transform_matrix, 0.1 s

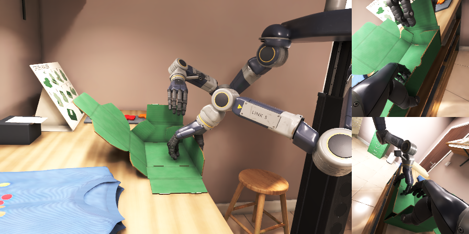R 472 -195 128, 9 30 -95, 27 91 31, 63, tips 15 9 125, 21 86 125, 4 87 125, -12 87 122, -28 89 109. L 496 -40 17, -4 -3 -100, -76 65 1, 59, tips 16 -11 124, 21 -83 125, 4 -88 124, -12 -78 122, -28 -80 109. Base. Camera 797 677 331, -32 -92 -23, -95 31 7
right matrix: -0.960 0.268 0.086 0.472 0.281 0.911 0.301 -0.195 0.002 0.313 -0.950 0.128; gripper: 0.063; thumb: 0.015 0.009 0.125; index: 0.021 0.086 0.125; middle: 0.004 0.087 0.125; ring: -0.012 0.087 0.122; little: -0.028 0.089 0.109
left matrix: -0.647 -0.761 -0.042 0.496 -0.761 0.649 -0.029 -0.040 0.049 0.013 -0.999 0.017; gripper: 0.059; thumb: 0.016 -0.011 0.124; index: 0.021 -0.083 0.125; middle: 0.004 -0.088 0.124; ring: -0.012 -0.078 0.122; little: -0.028 -0.080 0.109
base: 0.000 0.000 0.000

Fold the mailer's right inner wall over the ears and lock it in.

right matrix: -0.952 0.272 0.141 0.471 0.306 0.843 0.442 -0.229 0.001 0.464 -0.886 0.125; gripper: 0.061; thumb: 0.015 0.010 0.124; little: -0.027 0.088 0.109
left matrix: -0.649 -0.757 -0.075 0.492 -0.758 0.652 -0.013 -0.039 0.059 0.049 -0.997 0.008; gripper: 0.056; thumb: 0.015 -0.012 0.124; index: 0.021 -0.082 0.125; middle: 0.004 -0.084 0.125
